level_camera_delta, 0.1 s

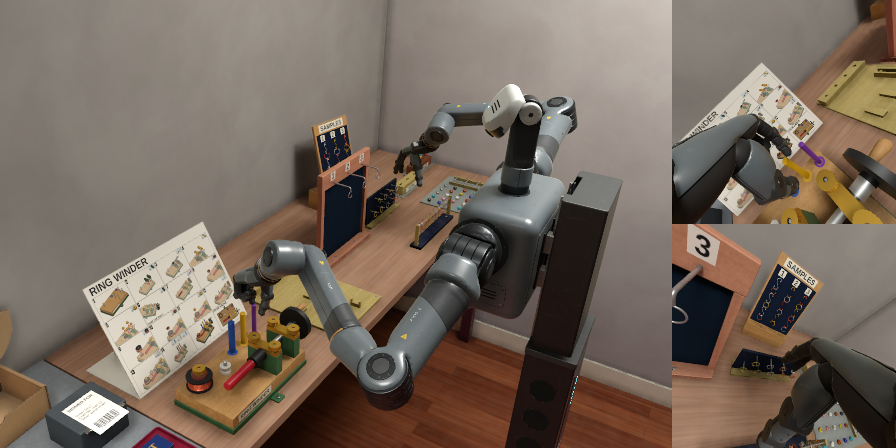R 269 854 1966, -1 100 0, -50 0 87, 96, tips 17 -11 122, 29 104 124, 6 105 125, -13 40 67. L -157 901 1284, -4 100 4, 71 6 -70, 17, tips 17 -23 124, 26 -70 125, 6 -43 75, -13 -40 67. Base. Camera 1069, 2 47 88, 100 -4 0

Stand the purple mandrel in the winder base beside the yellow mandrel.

R500500500500500500499t500500500i500500500m500500500r500500499 L513489452499506498522t500515500i502485500m500500499r500500499 B500500500
